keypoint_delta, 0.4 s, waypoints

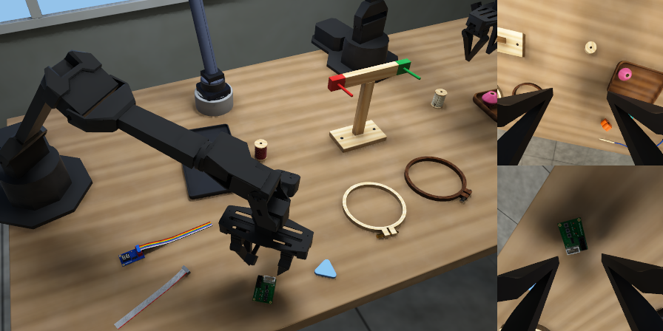R 23 682 447, 2 100 3, -92 1 39, 52. L 512 534 894, -4 100 0, 86 4 51, 66. Camera 733, -1 70 71, 100 1 0

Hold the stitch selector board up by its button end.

R504513500509500511492501487 L500500500
